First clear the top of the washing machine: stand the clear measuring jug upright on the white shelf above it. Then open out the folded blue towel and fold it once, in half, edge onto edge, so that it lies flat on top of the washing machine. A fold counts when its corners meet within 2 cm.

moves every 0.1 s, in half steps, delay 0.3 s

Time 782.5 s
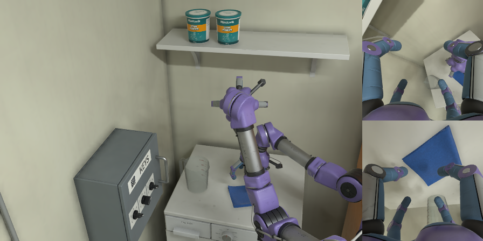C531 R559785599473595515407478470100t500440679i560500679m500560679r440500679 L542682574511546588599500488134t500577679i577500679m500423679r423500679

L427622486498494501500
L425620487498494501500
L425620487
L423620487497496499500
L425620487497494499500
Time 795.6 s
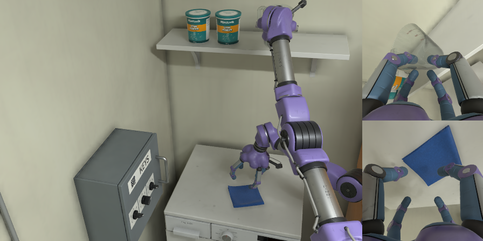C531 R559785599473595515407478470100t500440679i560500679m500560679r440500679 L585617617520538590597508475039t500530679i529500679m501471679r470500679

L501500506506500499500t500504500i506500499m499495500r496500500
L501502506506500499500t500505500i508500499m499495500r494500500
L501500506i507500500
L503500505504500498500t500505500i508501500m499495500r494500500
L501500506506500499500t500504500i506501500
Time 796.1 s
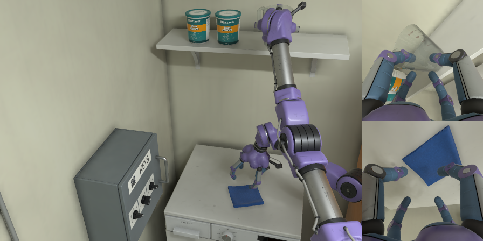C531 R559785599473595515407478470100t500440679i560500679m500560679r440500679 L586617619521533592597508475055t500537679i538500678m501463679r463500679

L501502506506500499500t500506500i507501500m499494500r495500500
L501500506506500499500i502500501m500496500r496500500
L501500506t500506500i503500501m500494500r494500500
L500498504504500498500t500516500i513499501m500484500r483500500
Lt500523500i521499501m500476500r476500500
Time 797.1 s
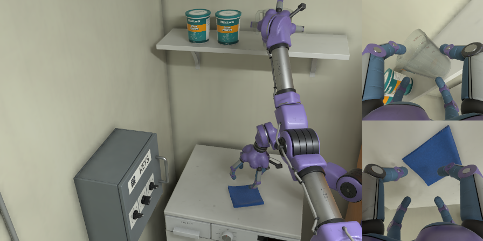C531 R559785599473595515407478470100t500440679i560500679m500560679r440500679 L587616621521527594597507476116t500568679i567500679m500433679r433500679

L500496500
L500496500
L500496500
L500496500
L500494500
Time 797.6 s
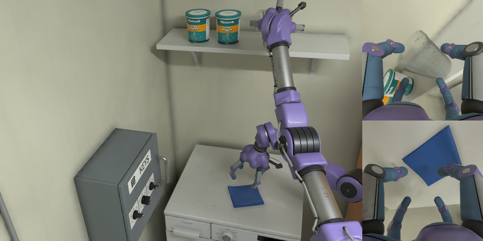C531 R559785599473595515407478470100t500440679i560500679m500560679r440500679 L586615621521527594597507476118t500569679i569500679m500432679r431500679

hold
L500496500
L500496500
L500496500
L500498500
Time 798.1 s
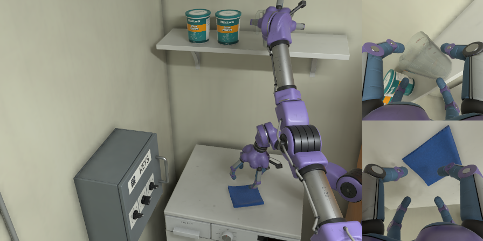C531 R559785599473595515407478470100t500440679i560500679m500560679r440500679 L587614621521527594597507476118t500569679i569500679m500432679r431500679

hold
hold
hold
L497496486
L494494472
L492492464
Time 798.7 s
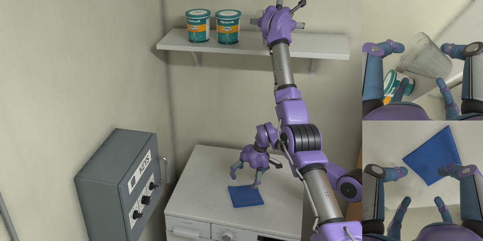C531 R559785599473595515407478470100t500440679i560500679m500560679r440500679 L586613621521527594597507476118t500569679i569500679m500432679r431500679

L490492460
L488494447
L484498436
L482502423
L482502415
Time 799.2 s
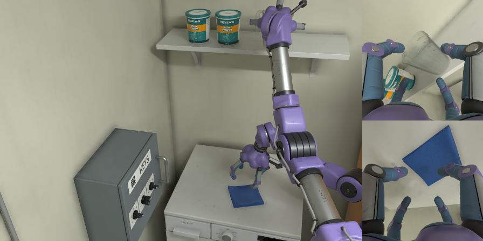C531 R559785599473595515407478470100t500440679i560500679m500560679r440500679 L585612613521527594597507476118t500569679i569500679m500432679r431500679

L482502415
L481502422
L486502439
L489502458
L496500480
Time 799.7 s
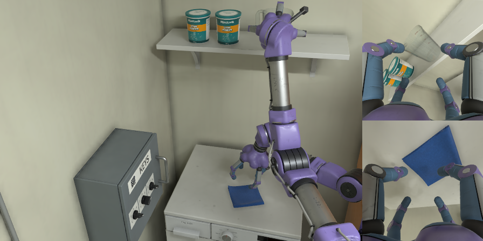C531 R559785599473595515407478470100t500440679i560500679m500560679r440500679 L580612590521526594597507476118t500569679i569500679m500432679r431500679

hold
L502500499
hold
hold
R496514500 L492510498499504507500t500488500i488500500m500512500r512500500
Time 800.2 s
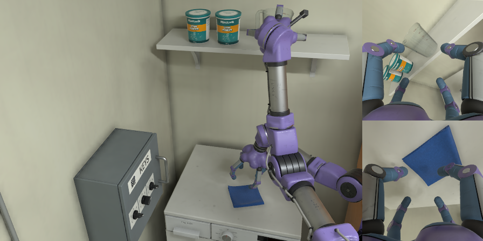C531 R559785599473595515407478470100t500440679i560500679m500560679r440500679 L578612585521527594597507476118t500569679i569500679m500432679r431500679

R491528500 L485526492499508514500
R488540502 L471552488497516524500t500488500i488500500m500512500r512500500
R486542503 L462574484496524536500t500487500i488500500m500512500r513500500
R488538502 L454594481497530547500t500487500i488500500m500512500r513500500
R489532501 L451608481496534552500t500487500i488500500m500513500r513500500
R494522501 L451614481497536554500t500494500i488500500m500511500r507500500
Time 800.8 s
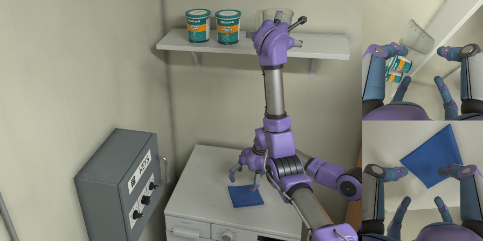C531 R557791599473595515407478470100t500440679i560500679m500560679r440500679 L575620582525531592593520468093t500556679i557500679m500443679r443500679

R498518501 L451616481497536554500t500495500i495500500m500506500r506500500
R498516501 L449618481497536554500i495500500m500504500r505500500
R500514500t500501500 L449616481497536554500t500495498i496500498m500505498r506500498
R502510499t500504499i495500499m500495499r505500499 L449616481498536551500t500499500i499500500m500501500r502500500
R502508495t500506499i492500499m500492499r508500499 L449616481497536549500i499500500
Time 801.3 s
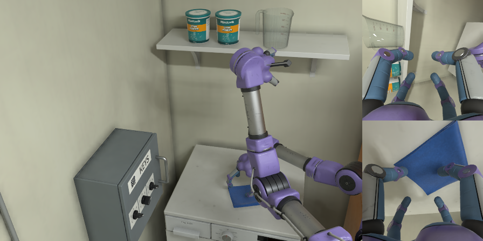C531 R555797599473595515407478470100t500440679i560500679m500560679r440500679 L564645577532545583565553446065t500542679i542500679m500458679r456500679

R502506492i492500499m500492499r508500499 L448614482497536549500
R502504492t500504499i493500499m500494499r506500499 L448612482497536549500
R502506492t500504500i494500500m500494500r506500500 L447612481496536548500
R501504493t500504500i495500500m500495500r505500500 L447612481495536546500
R501504493 L443610478494538544500
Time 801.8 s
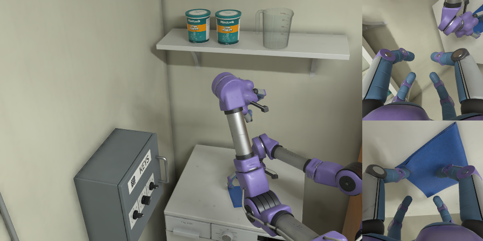C531 R555799599473595515407479470088t500446678i554500678m500554678r446500678 L550676572533561572515572432060t500540679i540500679m500460679r460500679

R501504493t500503500i496500499m500496499r504500499 L443610478494540544500
R501504493t500503500i496500499m500496499r504500499 L442610476493540542500
R501504493t500503500 L444610475491540539500
R501504493i497500500m500497500r503500500 L444610475492540536500
R501504493t500502500i497500500m500497500r503500500 L446612474491540534500
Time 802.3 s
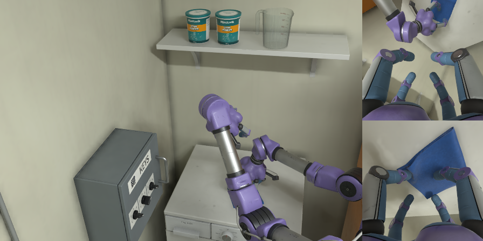C531 R556800597473595515407479470075t500452677i547500677m500547677r453500677 L536706566527576560462565435060t500540679i540500679m500460679r460500679

R502504492 L450614474489540531500
R502504492t500502501i498500500m500498500r502500500 L455614474488538529500
R502504492i498500500m500498500r502500500 L460616476490538523500
R502504495t500501501i498500500m500498500r502500500 L465616476490536519500
Rt500502500i497500500m500497500r503500500 L473608478492532515500
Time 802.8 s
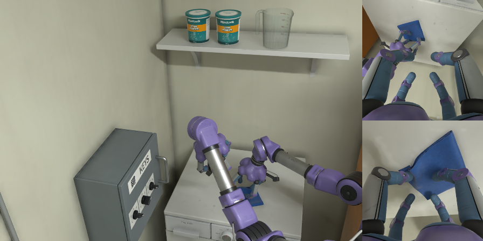C531 R556800595473595515407478470066t500457677i542500677m500542677r458500677 L520738558520588543420540455060t500540679i540500679m500460679r460500679

R501504497m500497500r503500500 L483596484492526511500
R501500497i497500500m500497500r503500500 L491570491495518507500
R500498500t500501500i497500500m500497500r503500500 L495542496498510505500
R500494500 L499518498499504503500
R501490502t500502501i498500500m500498500r502500500
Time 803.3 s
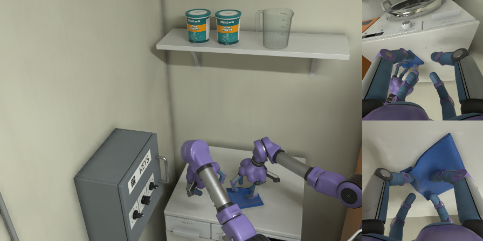C531 R556800594473595515407479470058t500461677i539500677m500539677r461500677 L513766553519594530406526478060t500540679i540500679m500460679r460500679

R501490502i498500500m500498500r502500500
R501490502t500501502i501500502m500501502r499500502 L500500500
R500494500t500499501i500500501m500500501r500500501
Rt500498501i504500502m500503502r497500502
Rt500500501i501500501m500501501r499500501
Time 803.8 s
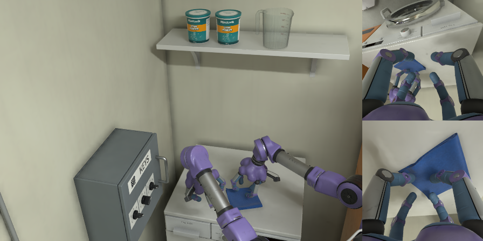C531 R556799594473595515407478470054t500462678i536500677m500536677r464500677 L512770552518594529405524480060t500540679i540500679m500460679r460500679

Rt500501500
Rt500497500i504500500m500505500r495500500
R498496501t500484500i516500500m500516500r484500500
R496494500t500479500i521500500m500521500r479500500
R494492501t500483500
R494492501m500510500r490500500
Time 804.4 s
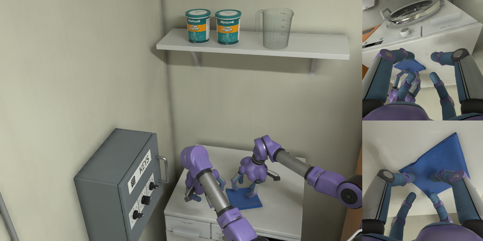C531 R556798594473595515407478470060t500460679i540500679m500540679r460500679 L512770552518594529405524480060t500540679i540500679m500460679r460500679

R494490501
R496494500
R496496500
R494496501
R494496501
